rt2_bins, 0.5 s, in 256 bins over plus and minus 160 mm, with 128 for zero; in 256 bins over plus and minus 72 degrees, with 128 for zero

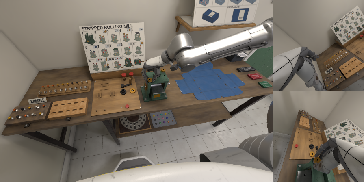R 536 -154 177, -1 -1 -100, 51 86 -2, 16, tips 16 35 134, 26 68 135, 7 67 135, -11 46 60. L 436 517 445, 0 0 -100, -100 0 0, 104, tips 9 10 133, 25 -112 135, 6 -113 135, -11 -113 131. Base. Head -9 51. Camera 129 -10 602, 61 -10 -78, -16 -99 0

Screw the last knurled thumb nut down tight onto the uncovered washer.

0 128 128 129 128 127 31 251 128 128 128 128 128 128 128 128 128 128 128 128 127 128 128 128 128 128 0 128 128 128 128 128 128 128 128 128 128 128 128 128 128 128 128 128
